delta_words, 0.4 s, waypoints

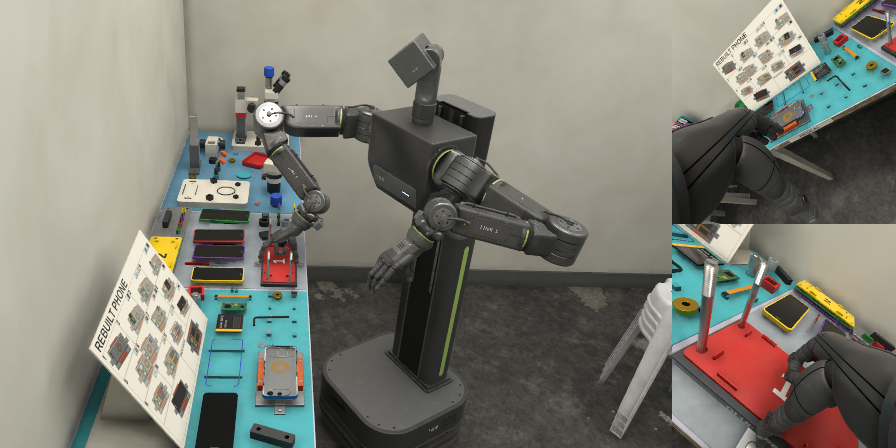R -86 992 1545, 0 98 -20, -98 -3 -20, 56, tips 10 -3 105, 17 29 61, 3 101 103, -12 102 97, -16 28 52. L 187 810 1199, 0 100 0, 94 0 33, 81, tips 13 10 103, 18 -89 104, 3 -90 105, -11 -90 102, -24 -88 86. Base. Camera 1016, 4 48 87, 100 -7 0

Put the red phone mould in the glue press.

R down 1 away 1 tipaway 0 open 13t493485494i500500500m500499501r500500500 L right 0 B500500500
